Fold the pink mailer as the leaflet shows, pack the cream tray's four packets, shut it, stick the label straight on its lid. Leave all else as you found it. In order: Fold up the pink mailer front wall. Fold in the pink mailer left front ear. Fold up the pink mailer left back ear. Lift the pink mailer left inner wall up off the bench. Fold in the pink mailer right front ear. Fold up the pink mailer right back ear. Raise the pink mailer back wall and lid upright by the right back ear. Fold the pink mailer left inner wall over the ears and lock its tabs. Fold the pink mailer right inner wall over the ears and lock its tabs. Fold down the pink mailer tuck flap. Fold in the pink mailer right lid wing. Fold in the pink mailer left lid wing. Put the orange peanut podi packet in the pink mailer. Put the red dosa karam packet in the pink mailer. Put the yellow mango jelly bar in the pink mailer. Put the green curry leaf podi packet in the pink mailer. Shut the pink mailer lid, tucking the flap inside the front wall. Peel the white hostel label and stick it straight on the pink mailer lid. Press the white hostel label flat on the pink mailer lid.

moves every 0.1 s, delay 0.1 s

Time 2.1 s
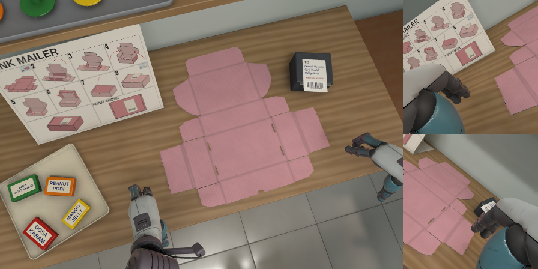C574 R614702285500600500458500591119t521486652i530630654m506630655e727701252 L474716258501600499542499409119t522514652i530370654m506370654e435713144

hold
R500497500 L500497500
R500490500e497497501 L500490500e505504506
R500482499e496491500 L500482499e508503508
R500476499e496485500 L500475500e509496509
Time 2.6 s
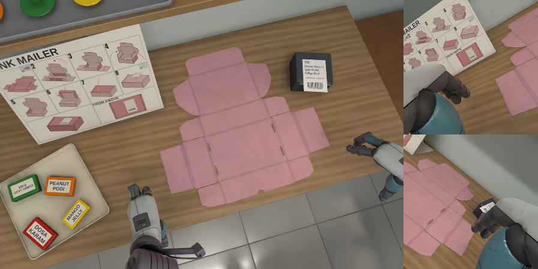C574 R614699285500600500458500591119t521486652i530630654m506630655e726701253 L474712258501600500542499409119t522514652i530370654m506370654e436714145

R500473499e495482501 L500472500e508491510
R500472500e496481501 L500472500500500501500e508489509
R500475501500500500500e497480501 L500475500e507488507
R500478501e498482500 L500478500e506488506
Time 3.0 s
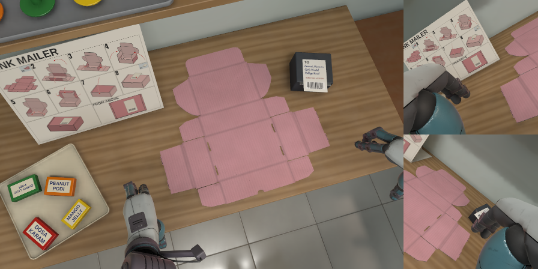C574 R614687285500600500458500591119t521486652i530630654m506630655e724693253 L474701258500600500542500409119t522514652i530370654m506370654e440711149

R500480500e499483499 L500480500500500500500e506488504
R500480500e499482499 L501481501e507489504
R500484500e501481497 L500484501e507490503
R500492500e502487497 L500492500e507497503
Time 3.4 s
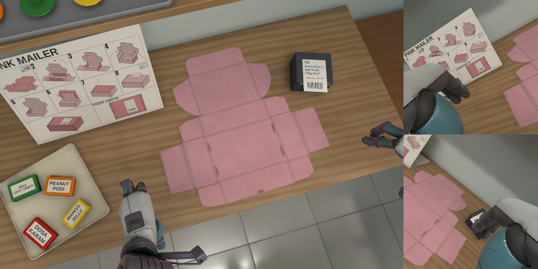C574 R614678285500600500458500591119t521486652i530630654m506630655e723685253 L474692258500600500542500409119t522514652i530370654m506370654e443705151

L500499500e506503503
L500502501499500500500
hold
hold
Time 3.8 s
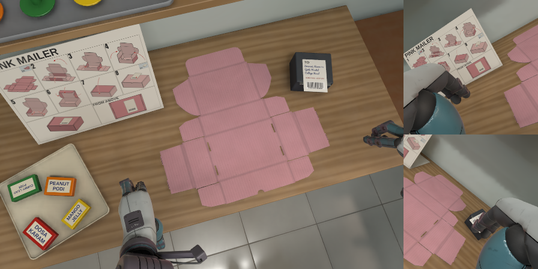C574 R614678285500600500458500591119t521486652i530630654m506630655e724682252 L474691258501600499542499409119t522514652i530370654m506370654e445705152

R500499500
L500499499 B500502496
B502507483
B504513466
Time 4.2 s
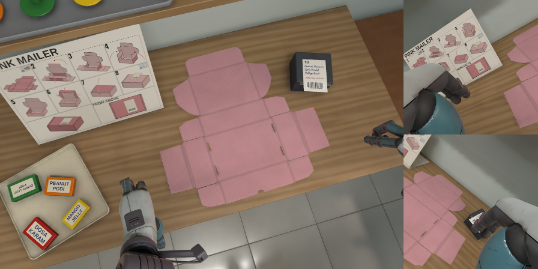C574 R615678285500600500459500591119t521486652i530630654m506630655e724682252 L475691259500600499541499409119t522514652i530370654m506370654e445705153

B505516455
B505516458
B503511472
hold
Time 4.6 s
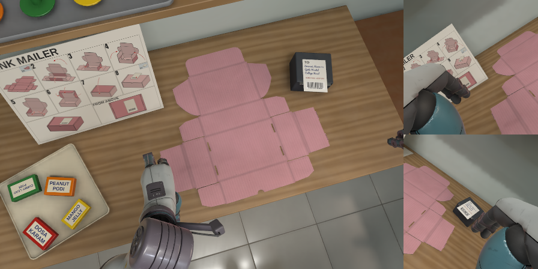C574 R627677282500600500470500595119t521486652i530630654m506630655e732682237 L485691273500600499530499405119t522514652i530370654m506370654e443705170

hold
hold
hold
hold
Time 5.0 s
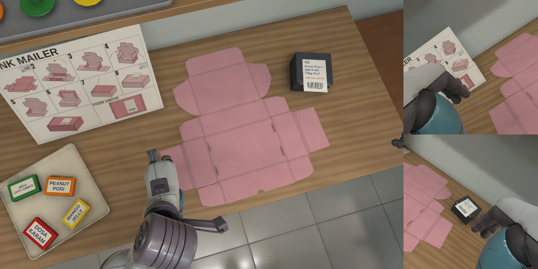C574 R628677282500600500470500596119t521486652i530630654m506630655e733682235 L486691274500600499529499404119t522514652i530370654m506370654e443705173

hold
hold
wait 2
Li499500500m500506500
Li496500500m500535495
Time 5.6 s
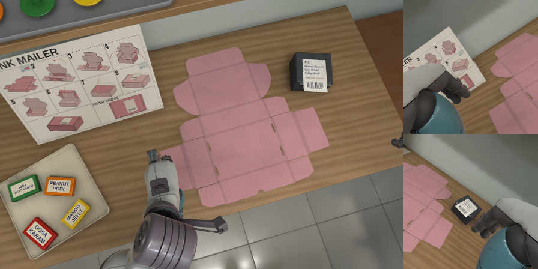C574 R628677282500600500471500596119t521486652i530630654m506630655e733682235 L486691274500600499529499404119t522514652i530370654m506370654e443705173

Li494500499m501565470
Li493500499m502563449
Lm503537447
Lm502512468
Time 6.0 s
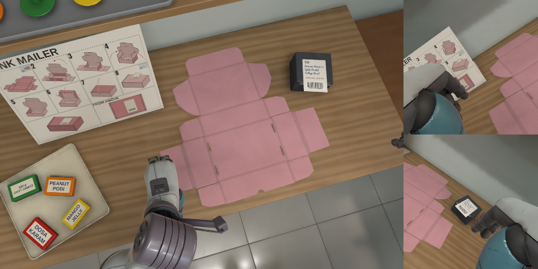C574 R628677282500600500470500596119t521486652i530630654m506630655e733682235 L486691274500600499529499404091t522514652i524371653m507433626e443705173

hold
Lm500501496
hold
hold
hold
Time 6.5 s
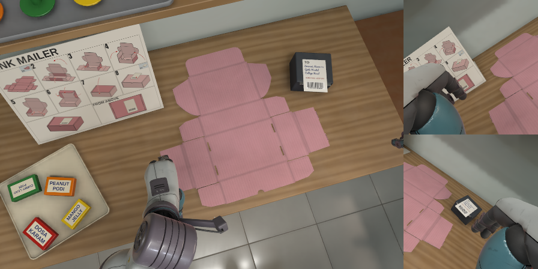C574 R628677282500600500471500596119t521486652i530630654m506630655e733682235 L486691274500600499529499404086t522514652i522370653m508446593e443705173

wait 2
Ri499500500m500495500
Ri496500500m500471496
Ri494500499m501438475
Ri493500499m502437452
Rm502459448
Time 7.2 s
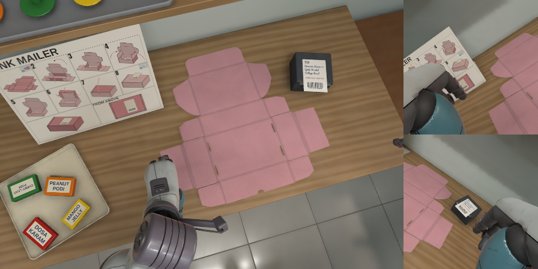C574 R628677282500600500471500596099t521486652i525629653m506582641e733682235 L486691274500600499529499404086t522514652i522370653m508446593e443705173

Rm502484468
Rm501496489
Rm501498493
hold
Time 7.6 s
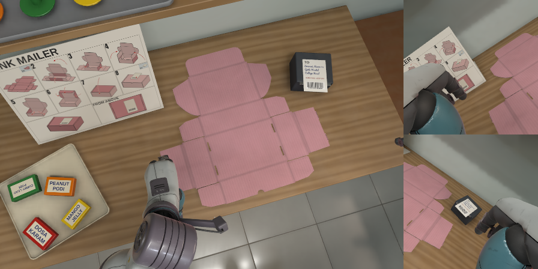C574 R628677282500600500471500596086t521486652i522630653m508555598e733682235 L486691274500600499529499404086t522514652i522370653m508446593e443705173

hold
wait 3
R499501500
R497502499499500502500
R495503497497500503500
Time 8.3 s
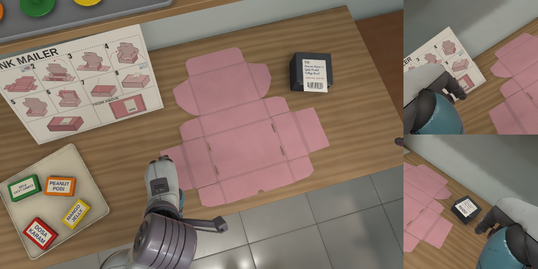C574 R628678282500600500471500596086t521486652i522630653m509554593e733682235 L486691274500600499529499404086t522514652i522370653m508446593e443705173

R492504496496500505500
R489505495494500507500
R486507493492500508500
R483508492490500509500e500505500
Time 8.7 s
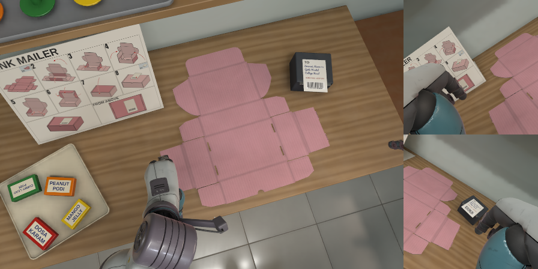C574 R624679280493600495470503595086t521486652i522630653m509554593e733683235 L486691274500600499529499404086t522514652i522370653m508446593e443705173

R480507490489501511500
R479506488487502513500
R477506486485502515500
R476504485483502516500e500511497
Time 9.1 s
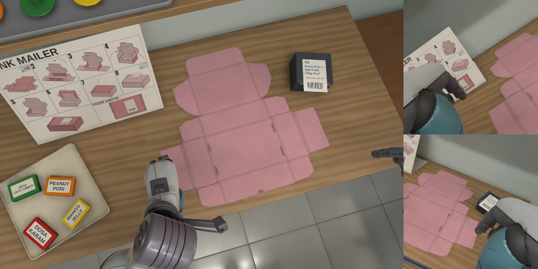C574 R616682275478595479470514594086t521486652i522630653m509554593e732686235 L486691274500600499529499404086t522514652i522370653m508446593e443705173

R475502484480503517500e500511497
R474499483478504518500e499513497
R474496483475505519500e499515496
R475492483472506519500e498516496
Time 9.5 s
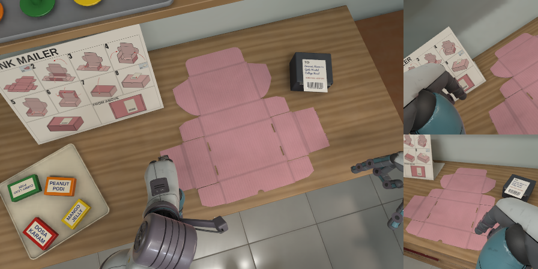C574 R604682267455578456469532589086t521486652i522629653m509554593e731692234 L486691274500600499529499404086t522514652i522370653m508446593e443705173

R476488485470507519500e499518495
R478484488467508520500e498518494
R480479493464509520500e499519493
R484476499461509519500e499519493
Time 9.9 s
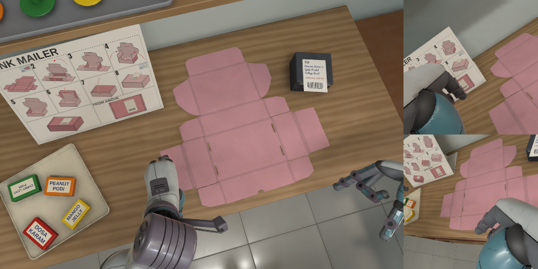C574 R592675260433538436464558573086t521486652i522629653m509554593e730699233 L486691274500600499529499404086t522514652i522370653m508446593e443705173

R487474506458509519500e498520493
R488472515455510520500e497520493
R489473528452511520500e496519494
R490477541451512519500e494517496
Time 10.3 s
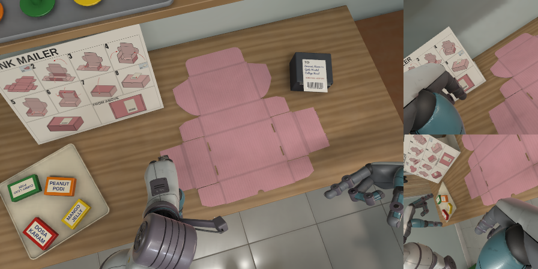C574 R586661262422478442451580535086t521486652i522629653m509554593e729707230 L486691274500600499529499404086t522514652i522370653m508446593e443705173

R491486552451513518500e493515498
R493495560451513517500e493512500
R495506566451513516500e492511501
R498517571450513515500e492511501
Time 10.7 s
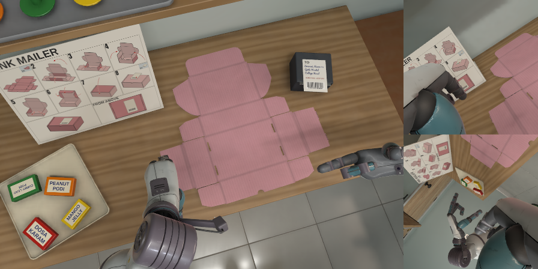C574 R582652285428431489432573488086t521486652i522629653m509554593e726713230 L486691274500600499529499404086t522514652i522370653m508446593e443705173

R502531573449514514500e492511501
R505545572449514513500e492511501
R506557568449514513500e492510501
R505563561450515513500e490509503
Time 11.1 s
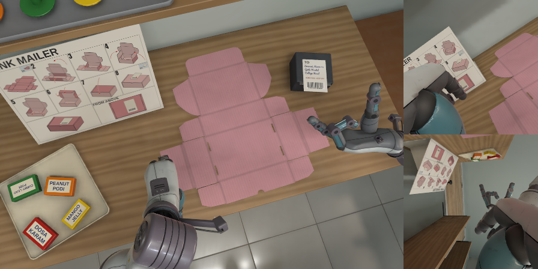C574 R583663318447434553415536461086t521486652i522629653m509554593e722718231 L486691274500600499529499404086t522514652i522370653m508446593e443705173

R499559551452514513500
R489545540456512513500
R478526530461510512500e474498523
R470512521465507511500e470494527
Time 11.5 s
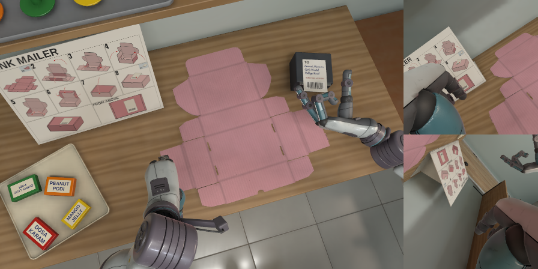C574 R584688343470478593406491467086t521486652i522629653m509554593e715721234 L486691274500600499529499404086t522514652i522370653m508446593e443705173

R465506513468504509500e469490528
R463504506470502506500e469486528
R461504499471501504500e469485527
R460504492471499502500e470483526
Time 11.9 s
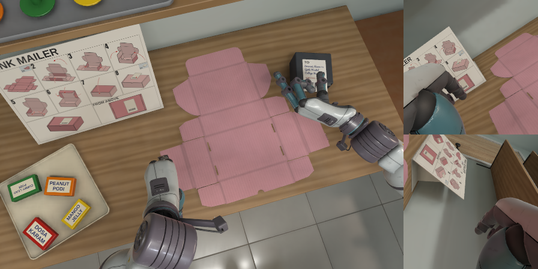C574 R571695350477520595407466485086t521486652i522629653m509554593e702718246 L486691274500600499529499404086t522514652i522370653m508446593e443705173

R460505486472498500500e471481524
R464506483473497498500e472480522
R471510482475497496500
R481517485477497492500
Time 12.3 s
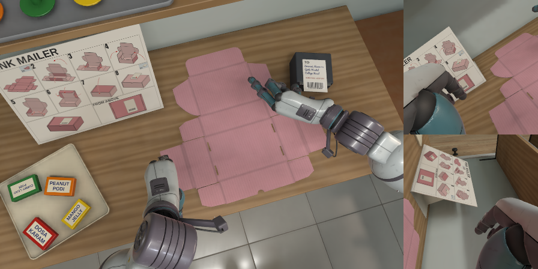C574 R554699344475556579408462498086t521486652i522629653m509554593e689711256 L486691274500600499529499404086t522514652i522370653m508446593e443705173

R490521489478497489500e479485514
R499524493480496487500e481489511
R505526493481495487500e483492508
R509524493482494487500e486491507
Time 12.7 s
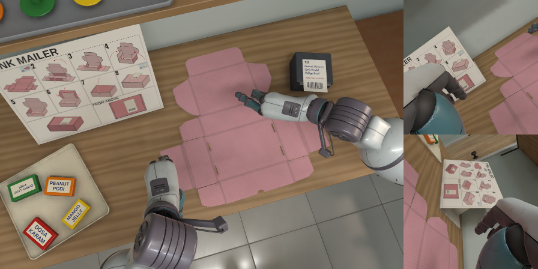C574 R549709338482581556403476503086t521486652i522629653m509554593e681705262 L486691274500600499529499404086t522514652i522370653m508446593e443705173

R510521490483493488500e486492507
R510517489484492489500
R509511488485492491500
R508508488487491492500
